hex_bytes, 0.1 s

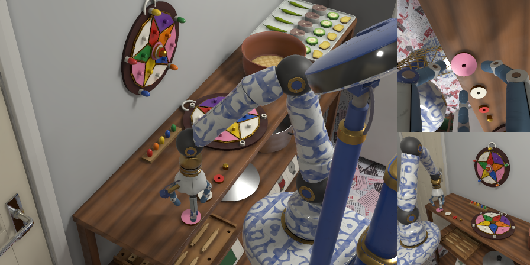R -20 1285 1079, 1 100 -1, -15 1 99, 68, tips 0 -42 147, 36 21 147, -37 21 147. Base. Camera 2179, 0 68 73, 100 0 0

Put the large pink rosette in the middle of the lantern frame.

8087F887D80080080085A800800800800800800800800800800800800
